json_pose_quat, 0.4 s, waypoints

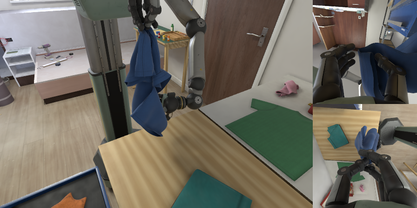R 511 -94 502, 1 0 -100, -100 1 -1, 0, tips 0 2 141, 23 -6 142, 0 18 149, -23 -4 142. L 435 -73 175, -34 -94 8, 94 -34 0, 48, tips 0 34 145, 23 -32 146, 0 -32 146, -23 -32 146. Base. Camera 910 -364 594, -65 48 -59, 60 80 0
{"right": {"position": [0.511, -0.094, 0.502], "rotation": [0.005, -0.704, 0.710, -0.004], "gripper": 0.000, "thumb": [0.000, 0.002, 0.141], "index": [0.023, -0.006, 0.142], "middle": [0.000, 0.018, 0.149], "ring": [-0.023, -0.004, 0.142]}, "left": {"position": [0.435, -0.073, 0.175], "rotation": [0.423, 0.555, 0.387, -0.603], "gripper": 0.048, "thumb": [0.000, 0.034, 0.145], "index": [0.023, -0.032, 0.146], "middle": [0.000, -0.032, 0.146], "ring": [-0.023, -0.032, 0.146]}, "base": [0.000, 0.000, 0.000]}

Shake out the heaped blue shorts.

{"right": {"position": [0.511, -0.093, 0.501], "thumb": [0.000, 0.013, 0.134], "index": [0.023, -0.004, 0.142], "middle": [0.000, -0.004, 0.141]}, "left": {"gripper": 0.049}}
